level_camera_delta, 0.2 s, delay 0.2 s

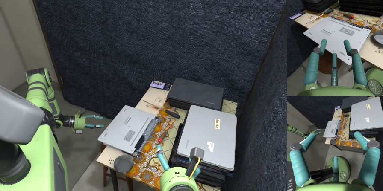R 78 530 338, -3 45 89, 99 -9 8, 102. L -244 898 819, 91 34 23, 35 -36 -87, 52. Camera 994, 0 64 77, 100 0 0

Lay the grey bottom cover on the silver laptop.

R500500500500500500501 L458529475496488463500
